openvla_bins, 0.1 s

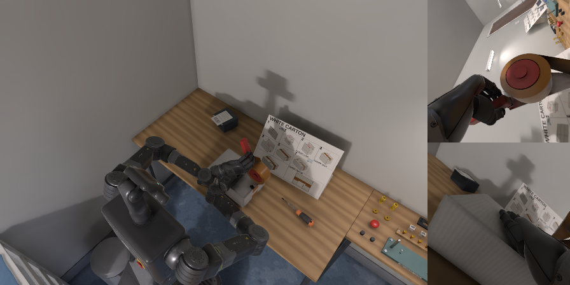R 92 205 1651, 28 28 92, 51 -86 11, 29, tips 53 104 75, 27 143 97, 4 153 102, -18 144 98, -40 123 85. L 169 72 1428, 68 -59 44, -63 -17 76, 17, tips 11 -28 124, 21 -59 125, 4 -61 123, -13 -61 121, -28 -61 109. Base. Camera 2273, -3 -62 -78

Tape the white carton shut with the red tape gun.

128 128 128 128 128 128 37 128 128 128 128 128 128 128 128 128 128 128 128 128 128 128 124 126 133 130 125 130 4 129 128 128 129 129 127 128 128 128 128 128 128 128 128 128 128 128 128
